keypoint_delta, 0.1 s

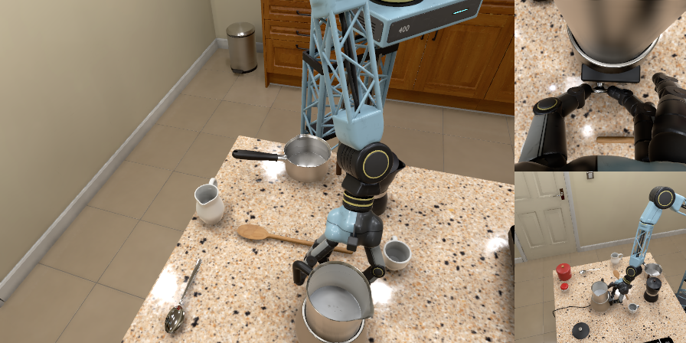R 148 735 367, -10 87 -48, -94 6 32, 26, tips 0 -27 176, 30 97 175, 0 22 178, -30 98 175. Camera 786, -4 72 69, 100 6 0

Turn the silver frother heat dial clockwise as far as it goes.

R498499501487499503515498493t500508497i500498501m500491497r500499500
